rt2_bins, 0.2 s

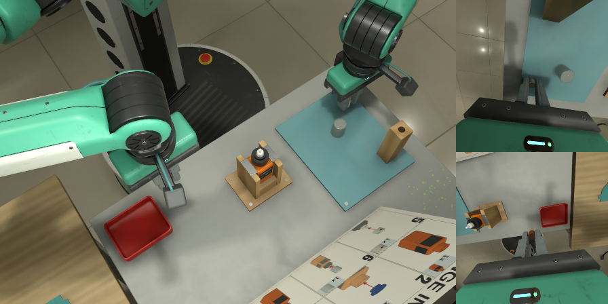R 399 -335 165, -1 2 -100, -25 -97 -2, 14. L 503 38 23, 0 -1 -100, -26 -97 1, 14. Camera 681 -474 856, -31 30 -90, 76 65 -4

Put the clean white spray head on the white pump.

0 112 98 120 127 126 126 255 128 128 128 128 128 128 254
